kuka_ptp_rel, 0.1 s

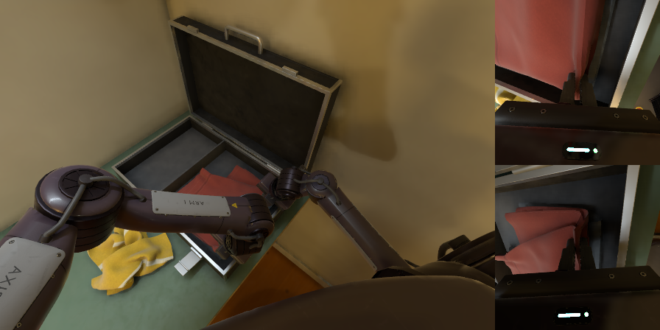R joints -3 22 -6 97 -43 -56 117, 491 -228 56, 40 11 -91, -78 -47 -40, 7. L joints 75 -15 -124 78 -73 -28 130, 386 -51 56, 35 19 -91, -79 -46 -40, 7. Torso joints 858. Base. Head -20 52. Camera 125 -28 762, 58 -21 -79, -34 -94 0

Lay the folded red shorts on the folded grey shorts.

R: PTP_REL {A1 0.30, A2 -0.64, A3 0.88, A4 -0.33, A5 -2.02, A6 -0.86, A7 0.74}
R: GRIP(6.4)
L: PTP_REL {A1 -0.20, A2 0.00, A3 0.06, A4 -0.10, A5 0.20, A6 0.21, A7 -0.28}
L: GRIP(5.8)
